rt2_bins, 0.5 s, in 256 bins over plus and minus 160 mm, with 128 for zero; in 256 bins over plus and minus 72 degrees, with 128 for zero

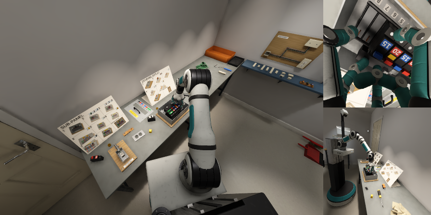R 672 -145 130, 3 2 -100, -25 97 1, 55, tips 0 -61 147, 52 -17 147, -12 -17 93, -14 20 147, -23 -8 147. Base. Camera 19 168 921, 62 -15 -77, -23 -97 0

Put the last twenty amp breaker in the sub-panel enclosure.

0 99 195 158 128 128 136 167 128 128 128 128 128 128 128 128 128 128 128 128 128 128 128 128 128 128
